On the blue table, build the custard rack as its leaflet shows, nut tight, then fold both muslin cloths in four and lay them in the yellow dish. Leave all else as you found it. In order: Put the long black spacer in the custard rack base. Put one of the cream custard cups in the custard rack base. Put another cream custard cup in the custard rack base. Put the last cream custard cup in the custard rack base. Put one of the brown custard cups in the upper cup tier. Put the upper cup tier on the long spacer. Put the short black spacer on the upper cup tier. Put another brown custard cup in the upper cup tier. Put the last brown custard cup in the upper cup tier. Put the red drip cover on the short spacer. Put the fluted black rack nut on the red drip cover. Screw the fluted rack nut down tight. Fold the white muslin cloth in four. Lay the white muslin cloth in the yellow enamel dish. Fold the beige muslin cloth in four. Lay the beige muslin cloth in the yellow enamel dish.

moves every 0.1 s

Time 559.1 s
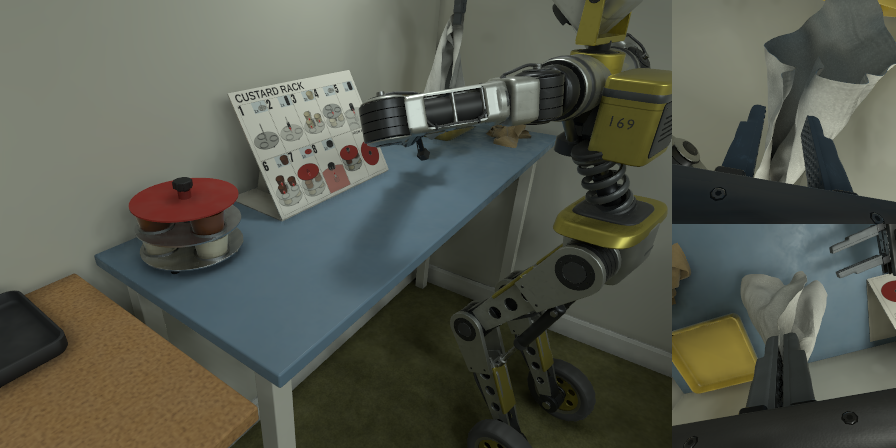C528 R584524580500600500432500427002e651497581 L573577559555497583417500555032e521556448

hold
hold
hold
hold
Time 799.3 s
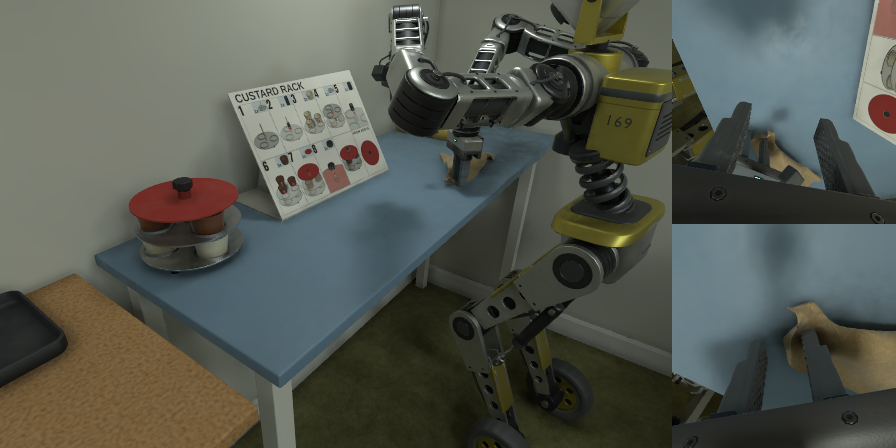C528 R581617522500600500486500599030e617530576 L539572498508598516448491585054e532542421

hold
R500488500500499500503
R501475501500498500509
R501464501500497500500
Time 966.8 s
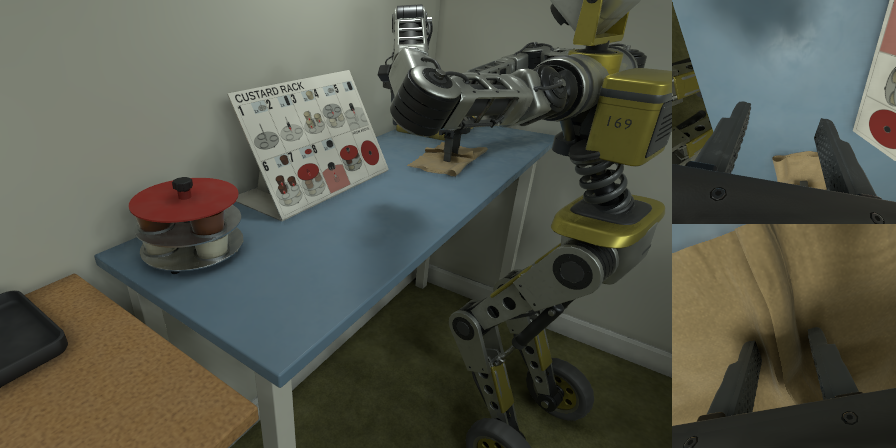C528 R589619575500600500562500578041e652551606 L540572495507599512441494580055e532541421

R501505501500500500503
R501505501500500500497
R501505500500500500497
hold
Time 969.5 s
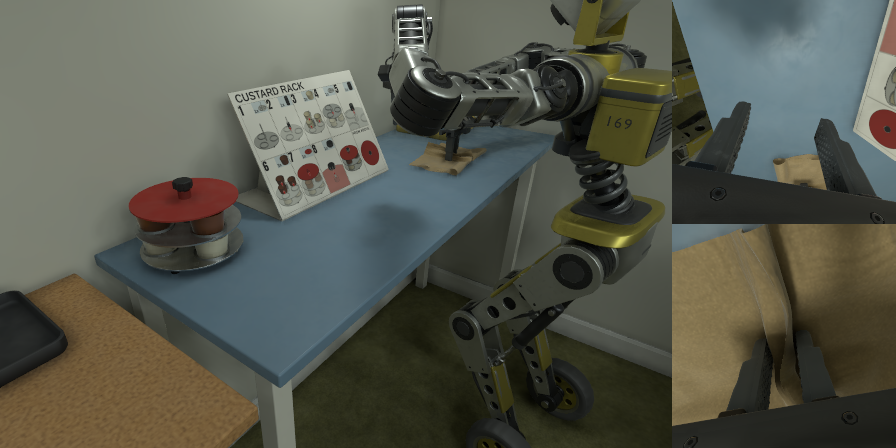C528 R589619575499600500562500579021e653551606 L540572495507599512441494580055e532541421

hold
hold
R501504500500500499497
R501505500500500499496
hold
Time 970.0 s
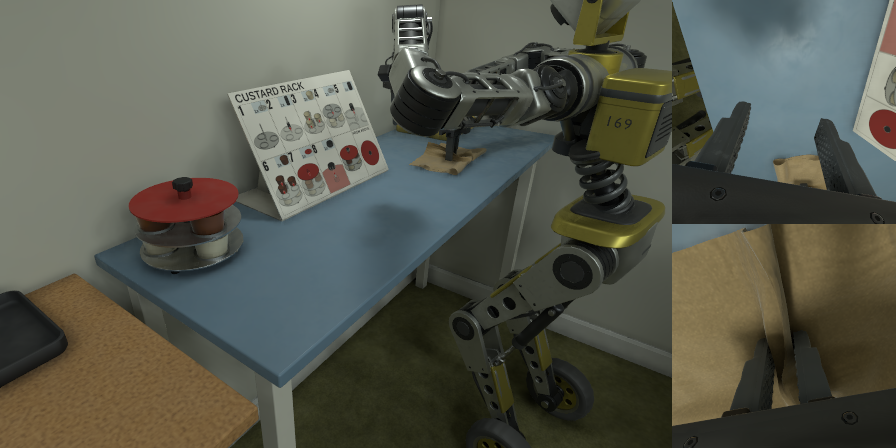C528 R589619575500600501562500579018e653551606 L540572495507599512441494580055e532541421

hold
R501504500500500500497
R501505500500500500509
R501505500500500500497
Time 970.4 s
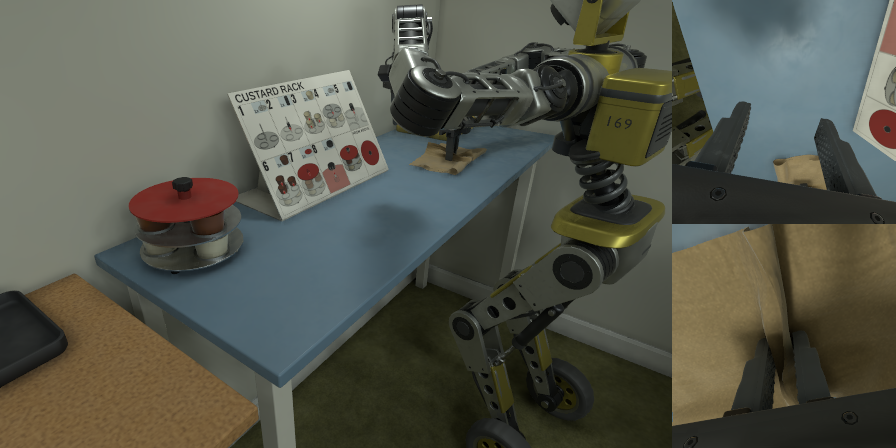C528 R589619575499600501562500579017e653551606 L540572495507599512441494580055e532541421

hold
hold
hold
R501504501500500499497
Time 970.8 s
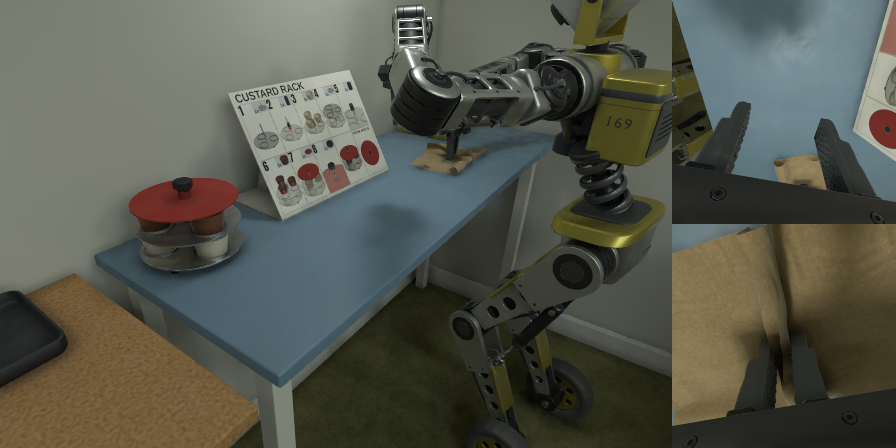C528 R589619575499600501562500579014e653551606 L540572495507599512441494580055e532541421

hold
R501505500500500499496
hold
R501505501500500500497
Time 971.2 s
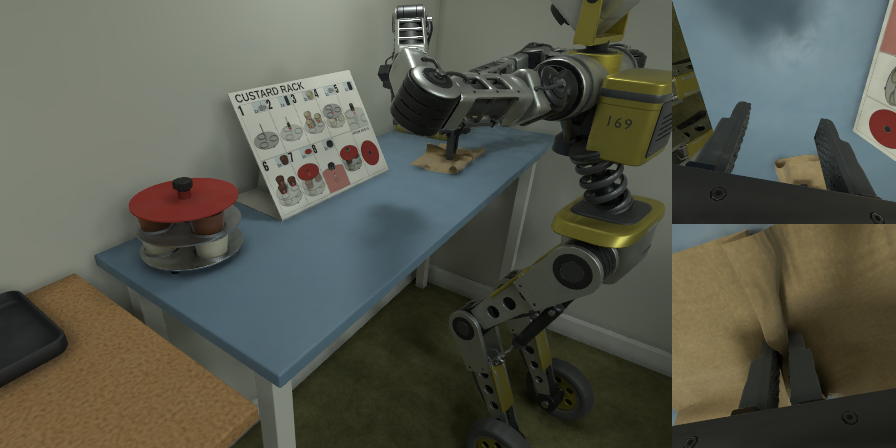C528 R588619575499600500562500579005e653551606 L540572495507599512441494580055e532541421

hold
hold
hold
hold
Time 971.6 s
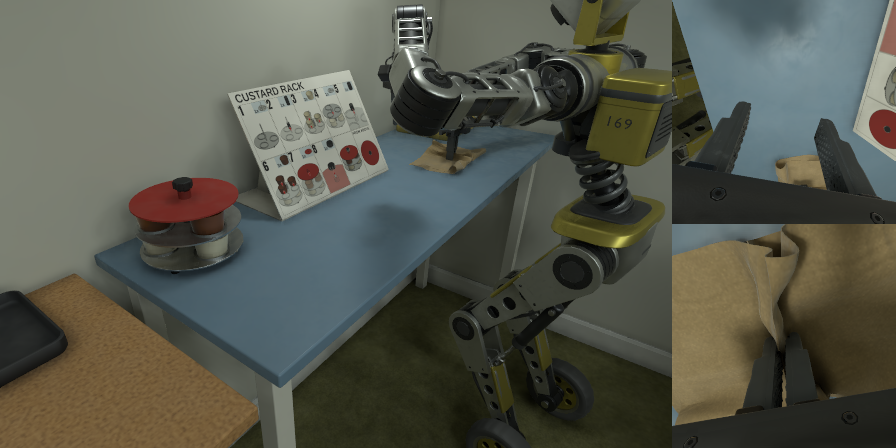C528 R588619575499600500562500579005e653552606 L540572495507599512441494580055e532541421

hold
R501504501
hold
R501505501
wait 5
R501504501
hold
hold
R501505501
hold
hold
hold
hold
R501504501
hold
hold
R502505501
hold
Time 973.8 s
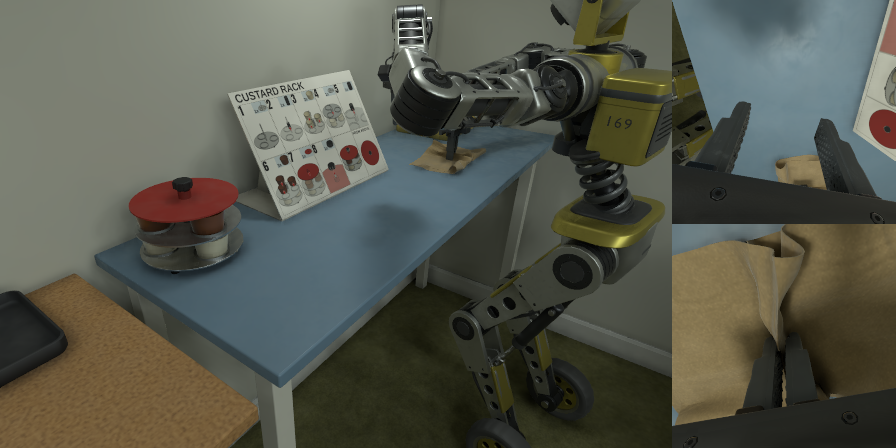C528 R588619575499600500562500579005e653552606 L540572495507599512441494580055e532541421

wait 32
R501499501
R501497501
R501493500500500499500
R501488500
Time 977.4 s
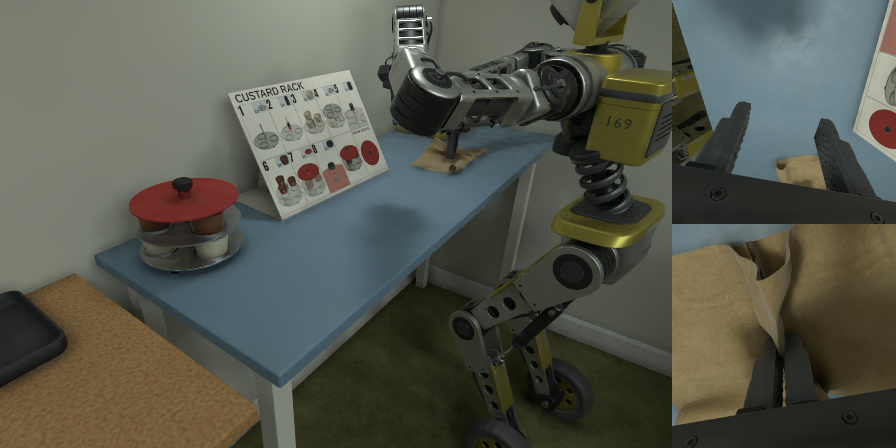C528 R589618575500600500562500579005e653551606 L540572495507599512441494580055e532541421

R500486500
R500486500
R500487500
R500487500500500499500
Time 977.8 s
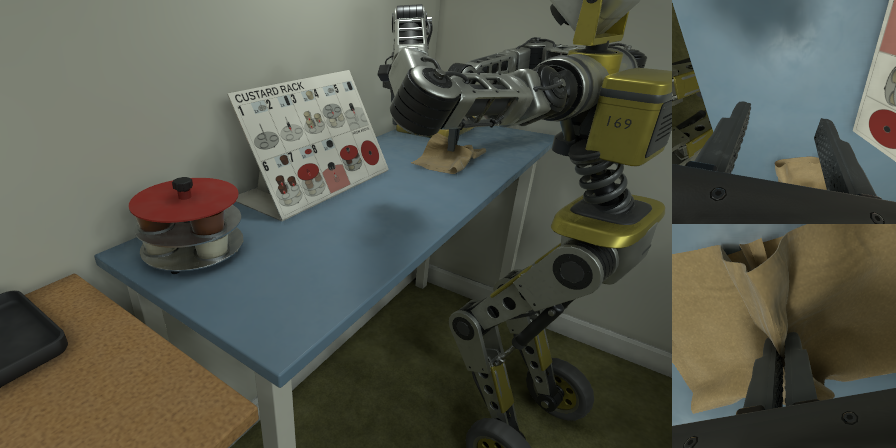C528 R589611575500600500562500579005e653548606 L540572495507599512441494580055e532541421

R500488500
R500490500
R500493500
R500495500
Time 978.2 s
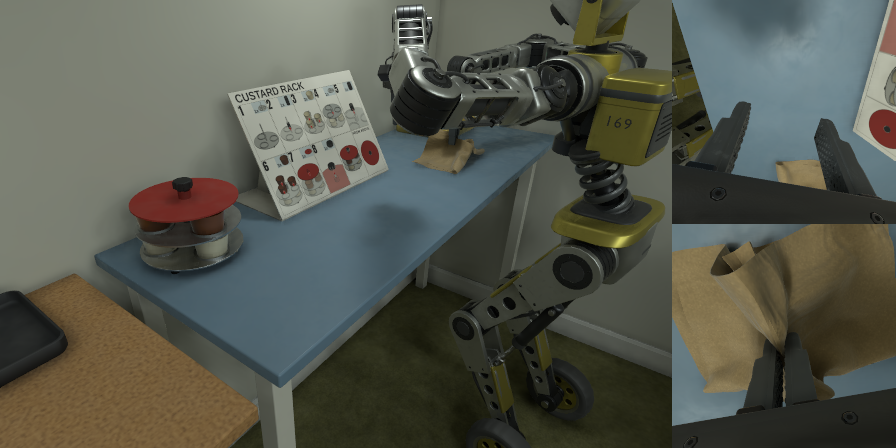C528 R589607575501600500562499579005e653546606 L540572495507599512441494580055e532541421

R500497500
hold
hold
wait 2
R500496500
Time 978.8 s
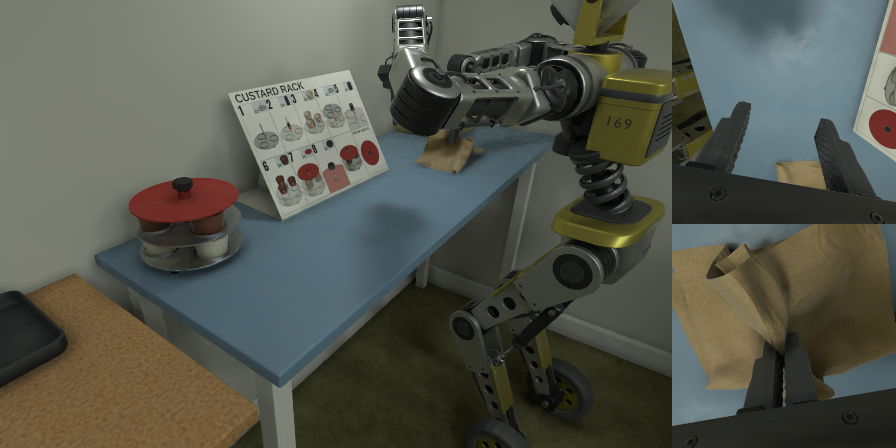C528 R589606575501600500562499579005e653545606 L540572495507599512441494580055e532541421

R500492500
R499488500
R499486500
R500484500
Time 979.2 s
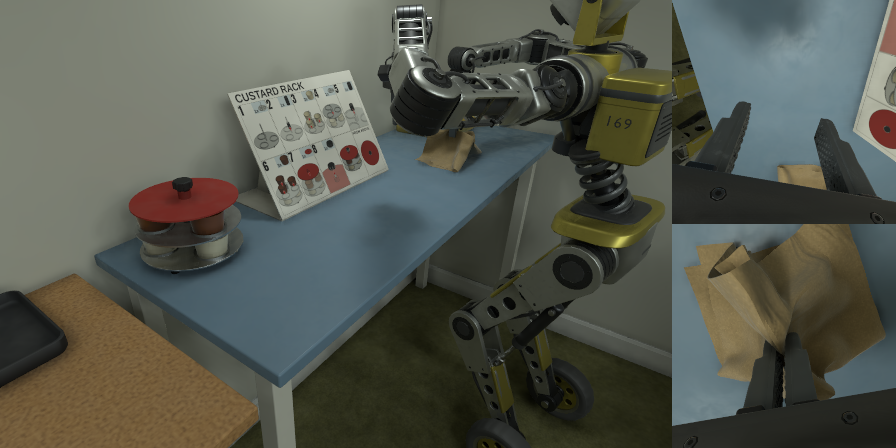C528 R589601575501600500562499579005e653543606 L540572495507599512441494580055e532541421

R500484500
R499486500
R499489499
R500491500500500501500
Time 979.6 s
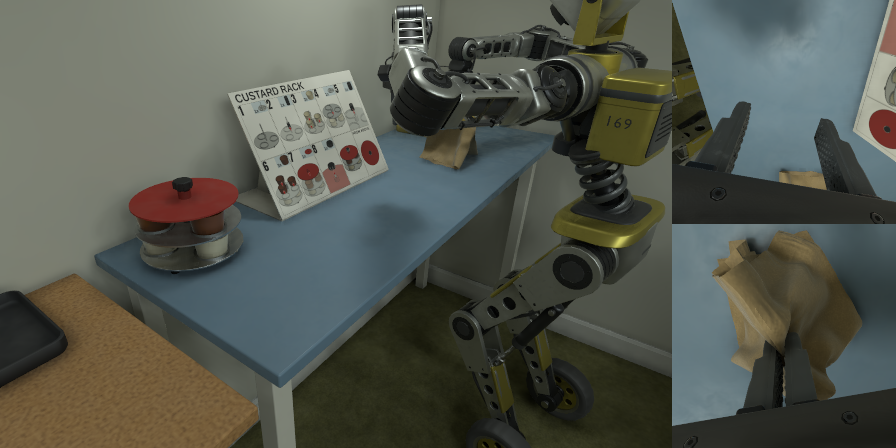C528 R588594575501600500562499579005e653540606 L540572495507599512441494580055e532541421

R500494500
R500497500
hold
hold
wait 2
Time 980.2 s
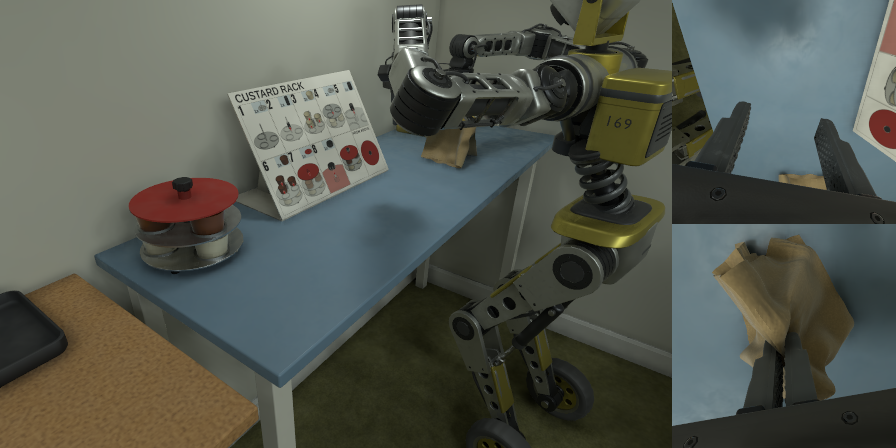C528 R589593575500600500562500579005e654539606 L540572495507599512441494580055e532541421

R500496500
R500491501
R500487501
R500485502
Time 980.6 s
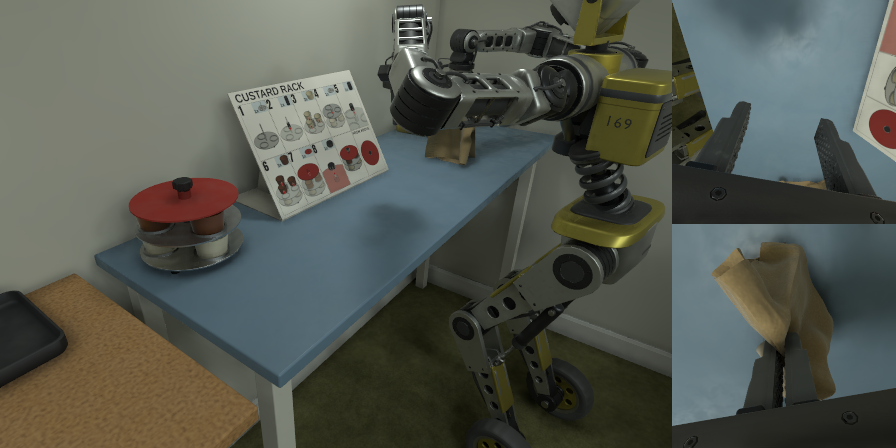C528 R589589575500600500562500579005e654538606 L540572495507599512441494580055e532541421

R500484502
R500484502
R501484502
R501485501
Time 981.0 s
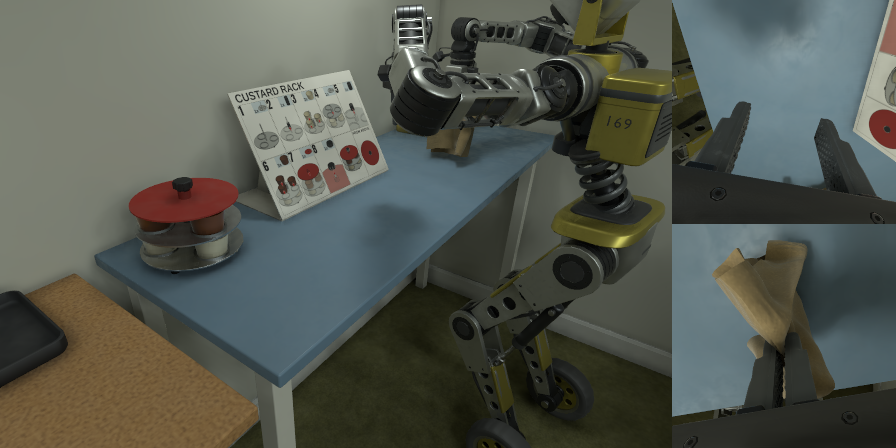C528 R589582576500600500562500579005e654534605 L540572495507599512441494580055e532541421

R500486501
R500487501
R500491501
R500494501
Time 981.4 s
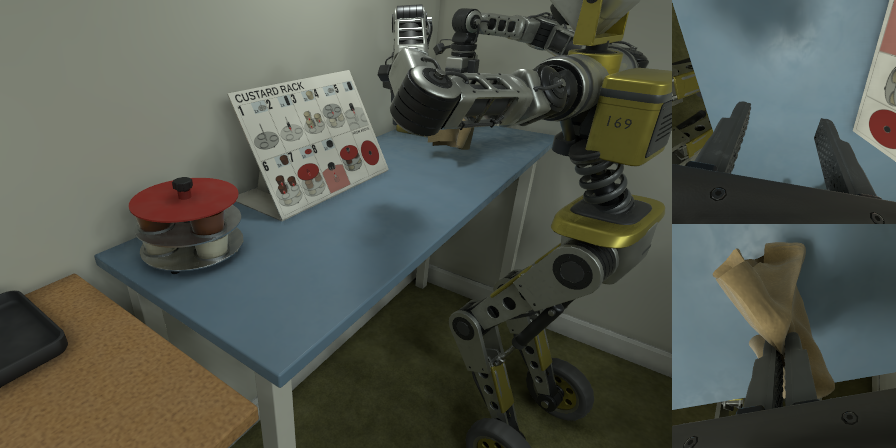C528 R589577577500600500562500578005e654532605 L540572495507599512441494580055e532541421

hold
hold
hold
hold
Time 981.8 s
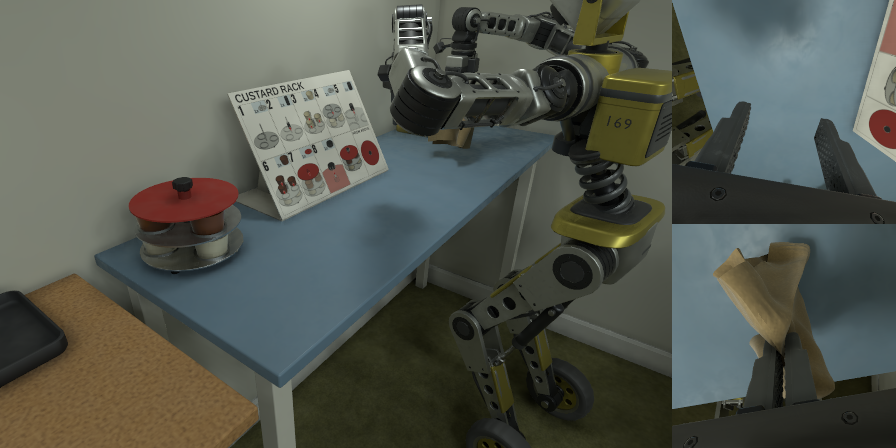C528 R589576577500600500562500579005e654532605 L540572495507599512441494580055e532541421

B504500500
B516500500
R499500500 B529500500
R498501502499500499500 B533500500
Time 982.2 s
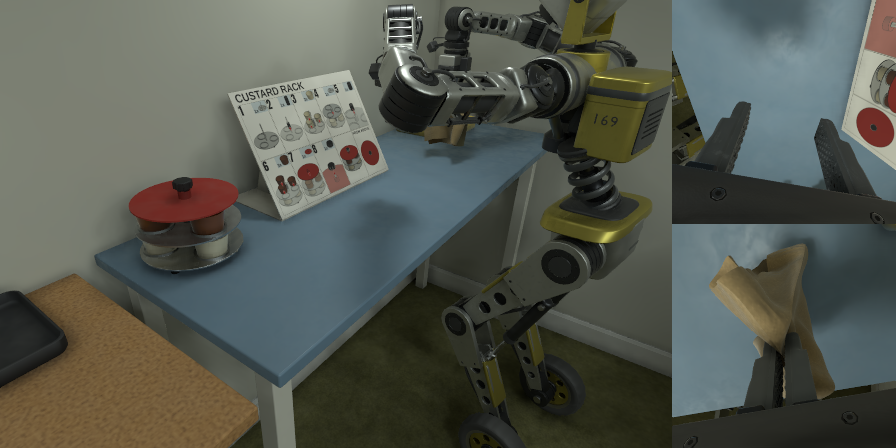C528 R585576581500600500562500579005e650532609 L536572500507599512441494580055e528541425

B524500500
hold
hold
hold
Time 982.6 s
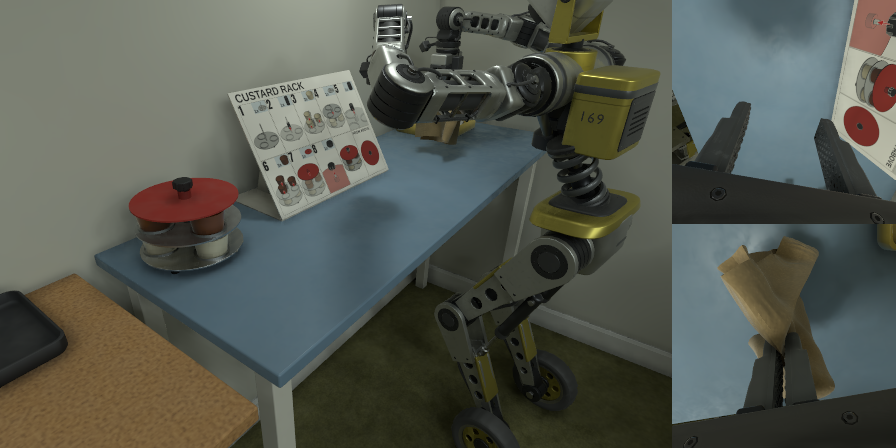C528 R581576586501600500562500579005e646532614 L532572505507599512441494580055e524541430

hold
hold
hold
hold
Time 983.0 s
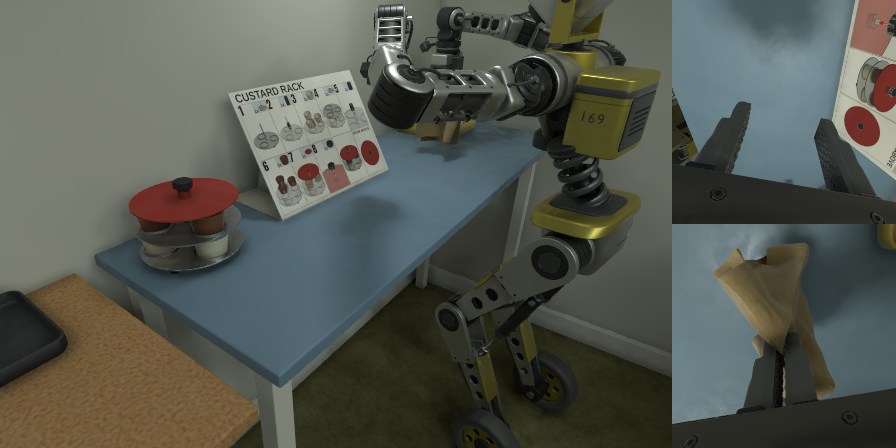C528 R581576586501600500562500579005e646532614 L532572505507599512441494580055e524541430

hold
hold
hold
hold
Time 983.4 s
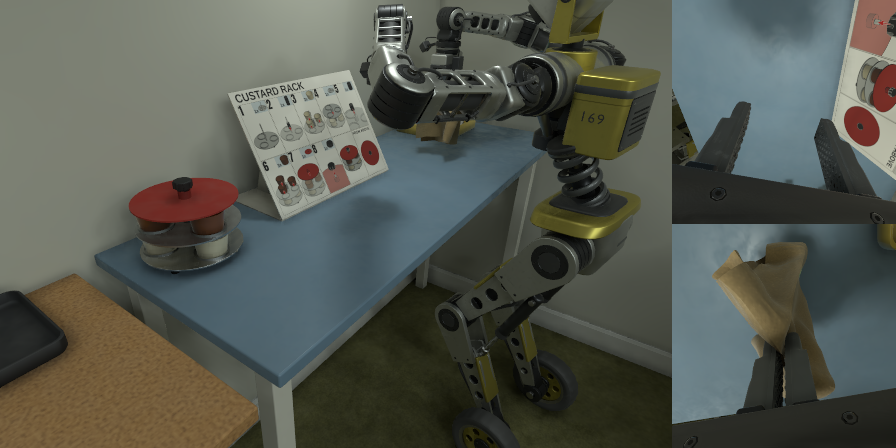C528 R581576586501600500562500579005e646532614 L532572505507599512441494580055e524541430

hold
hold
hold
hold
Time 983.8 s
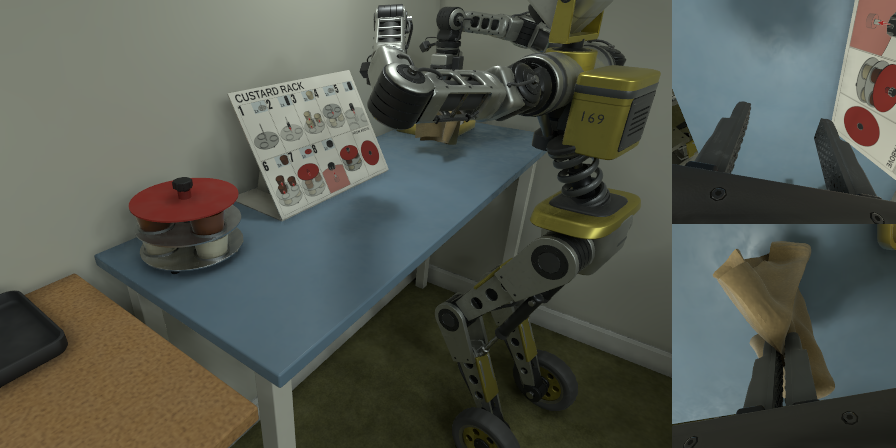C528 R581576586501600500562500579005e646532614 L532572505507599512441494580055e524541430

hold
hold
hold
hold
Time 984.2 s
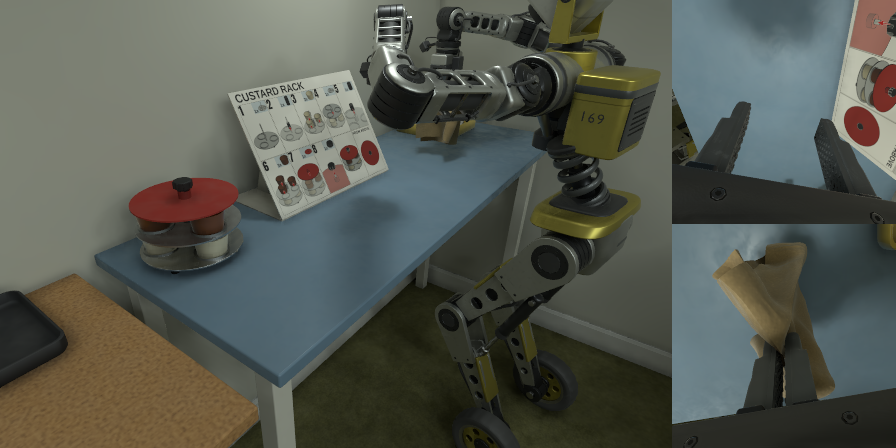C528 R581576586501600500562500579005e646532614 L532572505507599512441494580055e524541430

hold
hold
hold
R500500501
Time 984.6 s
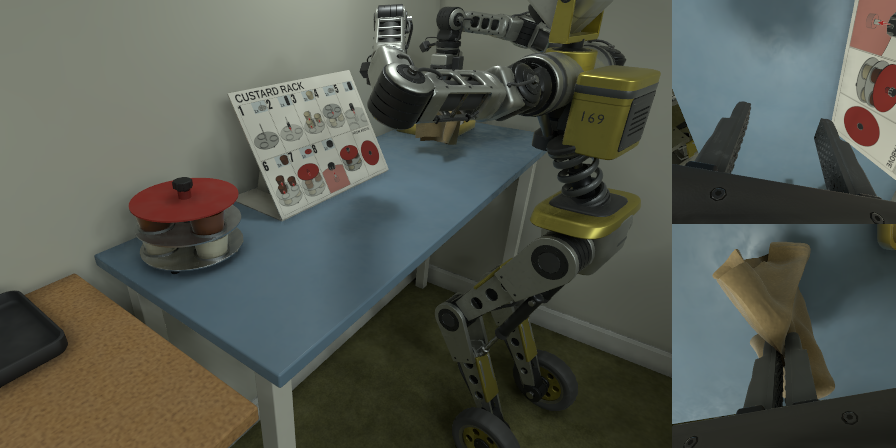C528 R581576586501600500562500579005e646532614 L532572505507599512441494580055e524541430

R497500505
R494500509
R492501513500501500500
R490501517
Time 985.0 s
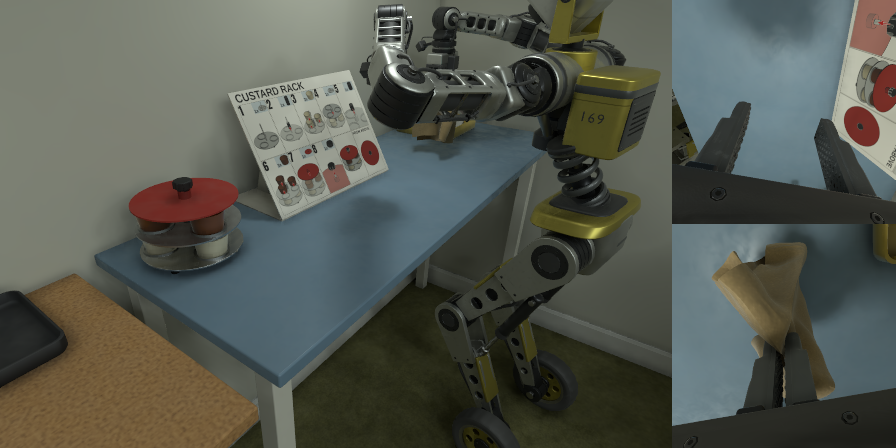C528 R578576591501600499563500578005e645532614 L532572505507599512441494580055e524541430

R490500519
R490500519
R490501518501501500500
R490501518
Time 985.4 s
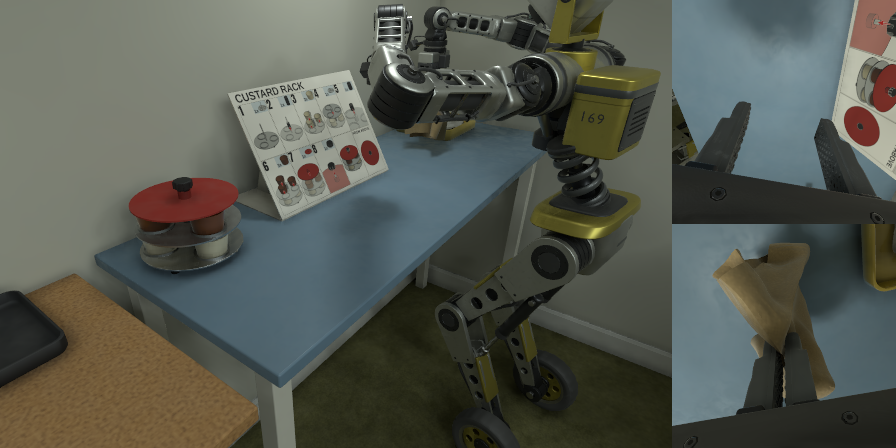C528 R573577599501600500563500578005e643533613 L532572505507599512441494580055e524541430

R491501519500501501500
R492501520500501501500
R494501520
R496502520
